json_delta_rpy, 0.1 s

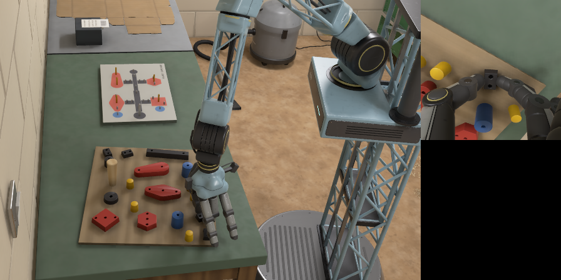R 498 398 893, 0 0 -100, -52 85 0, 18, tips 0 -22 176, 30 118 162, 0 19 178, -30 116 164. Base. Camera 540 1535 2031, -3 -79 -61, -100 -3 9

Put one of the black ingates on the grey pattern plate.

{"arm": {"grip": 0.02}}
